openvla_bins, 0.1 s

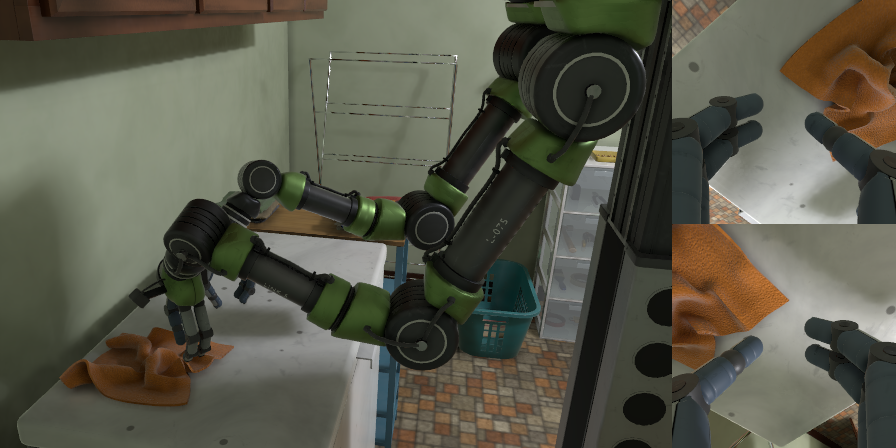R -206 140 1092, -3 94 35, 80 -19 57, 32, tips 0 -25 146, 12 24 147, -12 23 147. L -247 198 940, -2 93 37, -64 -30 71, 32, tips 0 25 145, 12 -24 146, -12 -24 147. Base. Camera 1496, 2 -93 -36

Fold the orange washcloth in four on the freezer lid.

126 136 131 127 131 130 65 128 128 128 128 128 128 128 128 128 125 136 131 130 125 129 64 128 128 128 128 128 128 128 128 128 128 128 128
